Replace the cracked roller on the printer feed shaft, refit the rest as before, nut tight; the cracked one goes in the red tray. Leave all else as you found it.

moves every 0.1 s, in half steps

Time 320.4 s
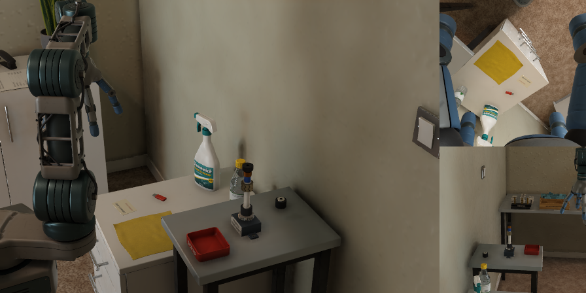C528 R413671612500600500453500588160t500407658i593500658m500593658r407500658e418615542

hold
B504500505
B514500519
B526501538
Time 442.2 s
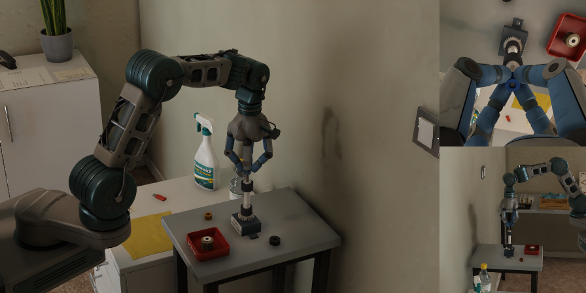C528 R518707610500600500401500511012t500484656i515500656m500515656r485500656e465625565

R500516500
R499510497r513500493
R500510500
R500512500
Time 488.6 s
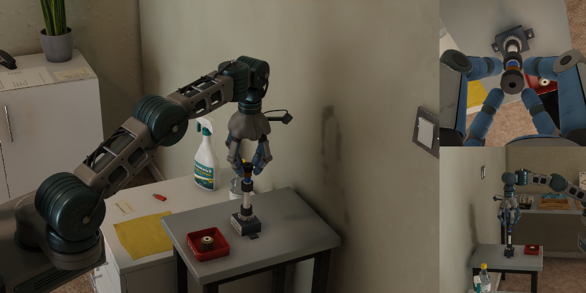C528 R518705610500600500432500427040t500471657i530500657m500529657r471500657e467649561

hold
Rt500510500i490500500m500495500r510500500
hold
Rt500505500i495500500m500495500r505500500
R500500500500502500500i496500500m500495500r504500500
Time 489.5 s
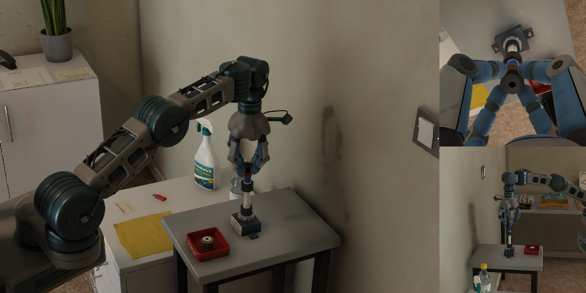C528 R518705610500600500426500432025t500478657i522500658m500522657r478500658e467649561

R500500500500570500500i481500490r519500491
R500498500500594500500t500513494i481500490m500484492r519500490
R500498500500602500500i480500489m500483491r521500489
R500498500500600500500
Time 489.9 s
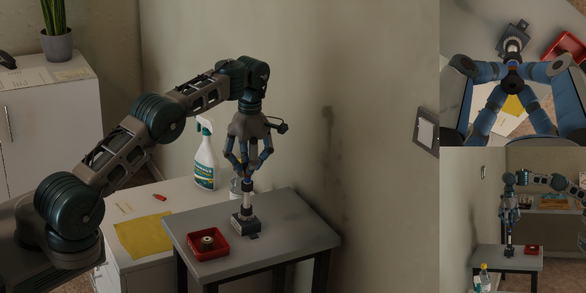C528 R518706610500600500401500488022t500479657i521500657m500521656r479500657e465648562

R500498500500602500500t500513494
R498498499500604500500
R498498499500604500500
R498498499500604500500
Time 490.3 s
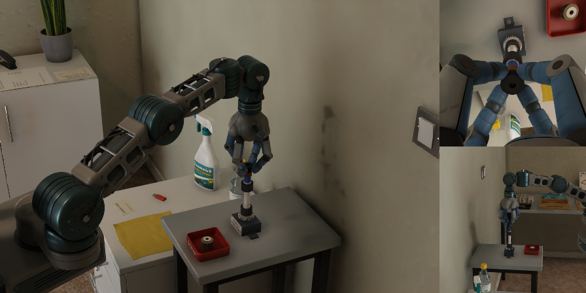C528 R518706610500600500420500560022t500479657i520500657m500521656r479500657e464650564

R500498500500606500500e503486488
R500498500498606499500
R498498499500610500500e506440478
R498498499502608501500
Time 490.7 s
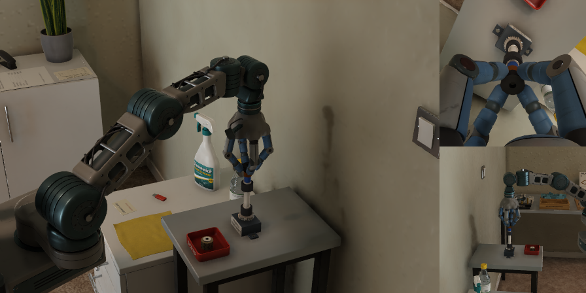C528 R518706610501600500476501597022t500479657i521500657m500521656r479500657e464644562

R498498499502606501500
R499498497500606500500
R498498499500606500500
R498498499502604501500
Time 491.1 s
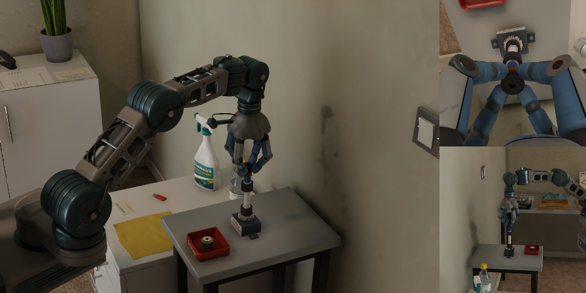C528 R518706610501600500560500580022t500479657i521500657m500521656r479500657e464641562

R498498499502604501500e502506497
R498498499500606500500
R498498499500606500500
R498498499502606501500
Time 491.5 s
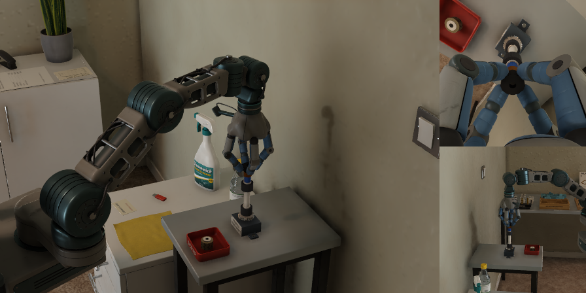C528 R518706610500600500597500525022t500479657i521500657m500521656r479500657e464642562

R498498499502604501500
R498498499500604500500
R498498499500606500500e499504502
R498498499500606500500
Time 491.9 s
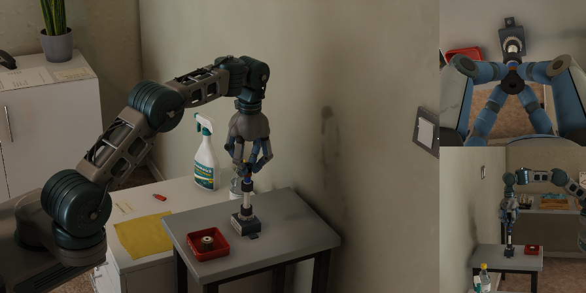C528 R518706610500600500587500450022t500479657i521500657m500521656r479500657e465642561

R498498499500606500500
R498498499500606500500
R498498499500606500500
R498498499500606500500
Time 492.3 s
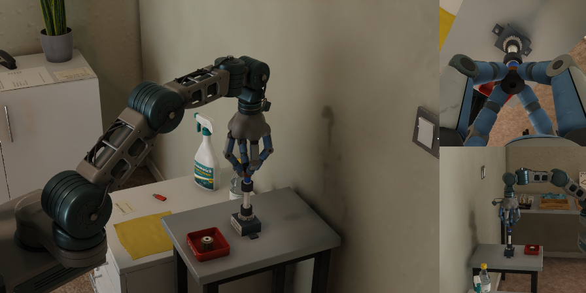C528 R518706610500600500516500401022t500479657i521500657m500521656r479500657e465642561

R498498499500606500500
R498498499500600500500
R498498499500566500500
R500498500500526500500
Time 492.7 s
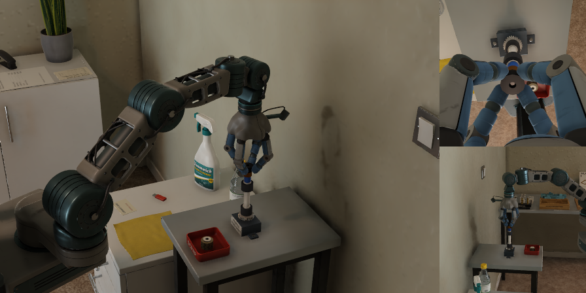C528 R518706610500600500452500412022t500479657i521500657m500521656r479500657e465641561

Re497514501
Re497514501
hold
R498498499500500500500
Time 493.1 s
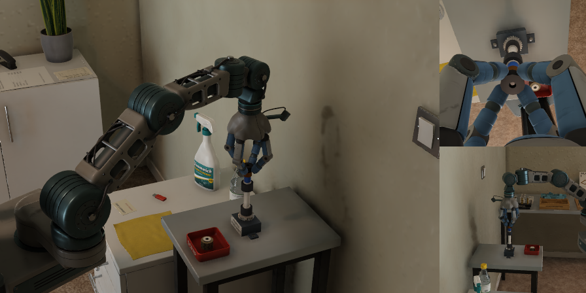C528 R518706610500600500450500413022t500479657i521500657m500521656r479500657e465643561

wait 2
Rt500511495i483499492m500487494r517499492
R500498500500496500500t500504498i494500497m500495498r507500497
R500498500500486500500t500499500i501500500m500501500r499500500
R498498499500470500500t500497500i503500500m500503500r497500500
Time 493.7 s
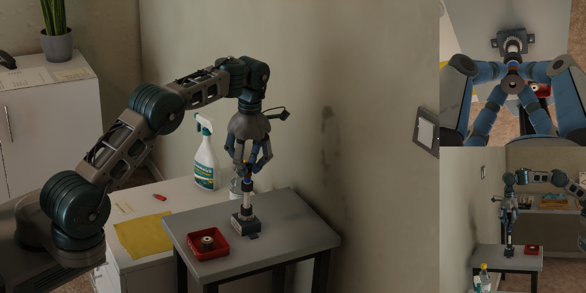C528 R518706610500600500454500411024t500478657i522500657m500522657r478500657e465642561

R500498500500440500500t500495500i505500500m500505500r495500500
R500500500500410500500t500493500i507500500m500508500r493500500
R500500500500396500500t500494500i506500500m500506501r493500500
R500500500500394500500t500497500r496500500
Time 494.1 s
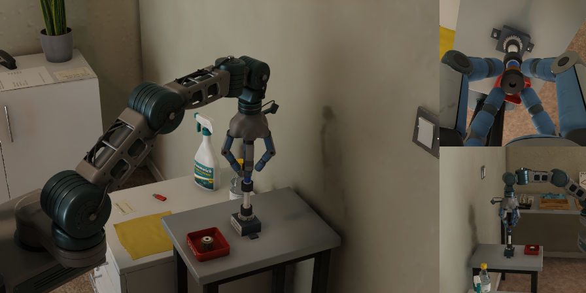C528 R518706610500600500510500401038t500471657i528500657m500528657r472500657e465642561

R500500500500394500500e499504502
R500500500500392500500
R500500500500392500500
R500500500500394500500
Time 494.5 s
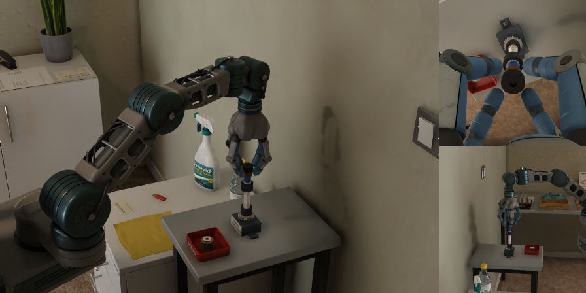C528 R518706610500600500578500438040t500470657i530500657m500529657r470500657e465642561

R500500500500394500500e498502499
R500500500500392500500
R500500500500392500500
R500500500500400500500
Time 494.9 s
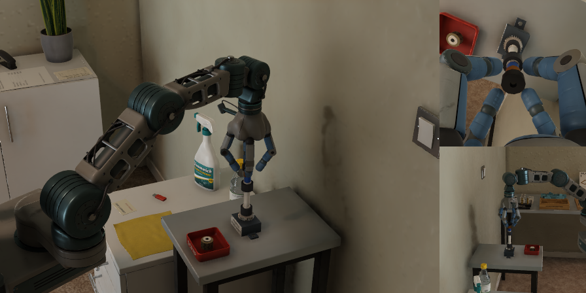C528 R518706610500600500599500512040t500470657i530500657m500529657r470500657e465642561

R500500500500438500500
R499500502500478500500
hold
R500498500
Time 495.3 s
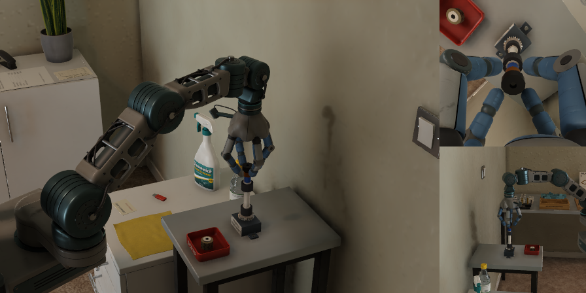C528 R518706610500600500592500539040t500470657i530500657m500529657r470500657e465642561

hold
hold
Rt500511500i489500500m500490500r511500500
Rt500506498i490500497m500490497r510500497
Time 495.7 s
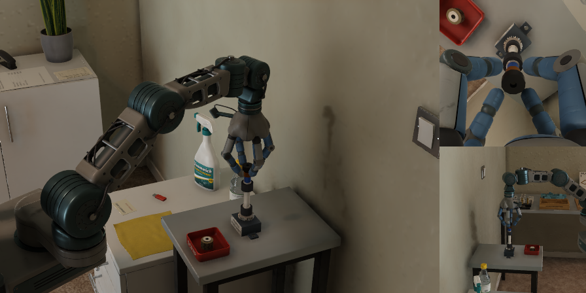C528 R518705610500600500592500539037t500472657i528500658m500528658r472500658e465642561

Rt500503500i496500500m500496500r504500500
Rt500504500i498500500m500498500r504500500
Rt500510497i485500494m500485494r514500494
R500500500500502500500t500520490i470500483m500470483r529500483
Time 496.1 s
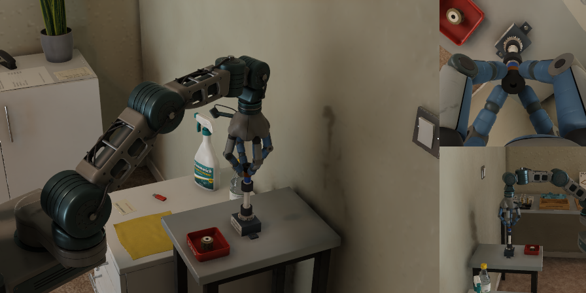C528 R518705610500600500592500538026t500478657i523500657m500523657r478500657e465642561

R500500500500506500500t500519489i470500481m500470481r529500481
R500500500500512500500t500516491i473500484m500473484r526500485e499506502
R500498500500522500500r525500485
R500498500500534500500i474500485m500474485
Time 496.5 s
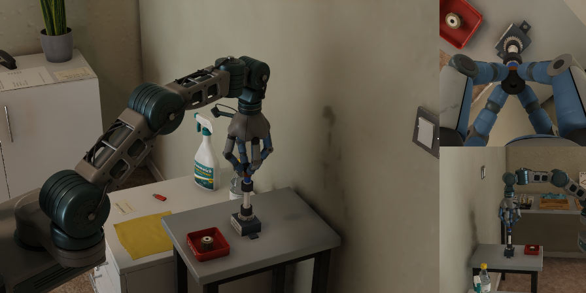C528 R518706610500600500595500532022t500480656i521500656m500521656r480500656e465642561

R500498500500548500500
R500498500500556500500e498502499
R500498500500558500500t500517491i472500483m500472483r527500484
R500498500500558500500t500519489i469500480m500469480r530500480
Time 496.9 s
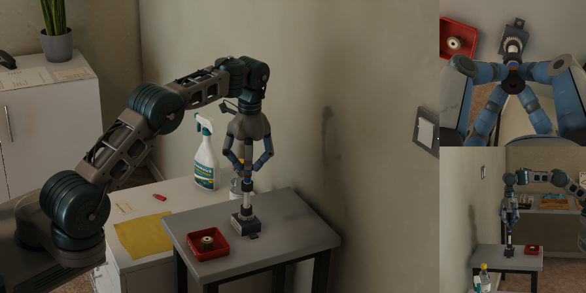C528 R518706610500600500600500491022t500480656i521500656m500521656r480500656e465642561

R500498500500550500500t500521487i465500476m500465476r534500477e499504502
R500498500500542500500t500523486i464500475m500464475r535500475
R500498500500538500500t500520488i467500478m500467478r532500478
R500498500500538500500t500515492i474500485m500474485r525500485
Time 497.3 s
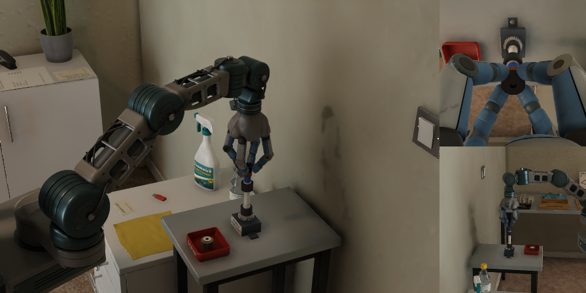C528 R518706610500600500593500462021t500480656i521500656m500521656r480500656e465643561

R500498500500538500500t500517490i471500481m500471481r528500482
R500498500500538500500t500520488i467500478m500467478r532500479
R500498500500538500500t500522487i464500475m500464475r535500476
R500498500500538500500
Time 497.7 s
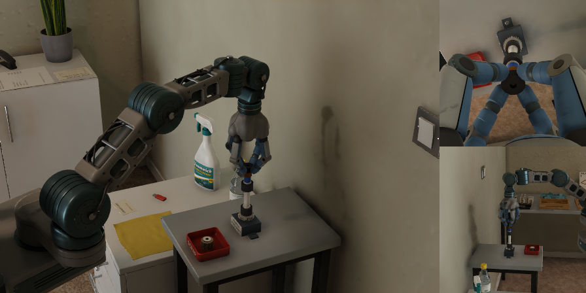C528 R518706610500600500579500438021t500480655i520500656m500521656r480500656e465642562

R501498498500538500500
R501498498500540500500
R500498500500540500500
R500498500500538500500
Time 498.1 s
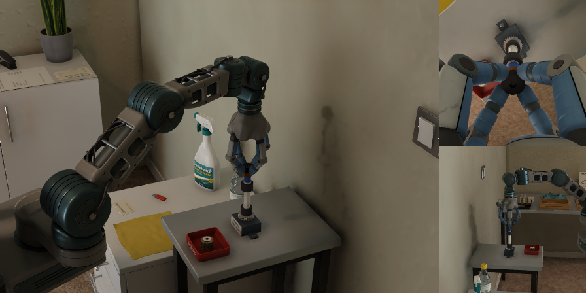C528 R518706610500600500556500417021t500480655i520500656m500520656r480500656e465642562

R500500500500500500500
hold
hold
hold
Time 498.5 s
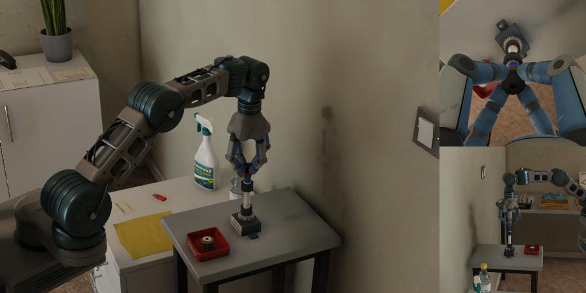C528 R518706610500600500557500418021t500480655i520500656m500520656r480500656e465641562

hold
Rt500521488i466500477m500466477r534500477
Rt500510495i482500491m500482491r517500491
R500498500t500499500i501500500m500501500r499500500
R500486500t500498500i502500500m500502500r498500500
R500472500t500496500i504500500m500504500r496500500
R498450499t500488500i512500500m500512500r487500500
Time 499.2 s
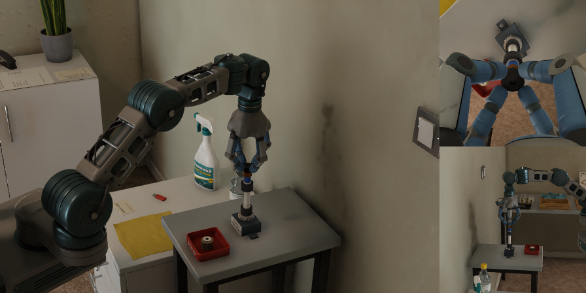C528 R518703610500600500557500418026t500477656i523500657m500523657r477500657e465640562

R496438500t500474501i525500500m500525500r474500500
R486428504t500466502i534500501m500534501r466500501
R478426506t500462501i539500500m500539500r461500500
R473432507t500462500i540500500m500540500r460500500
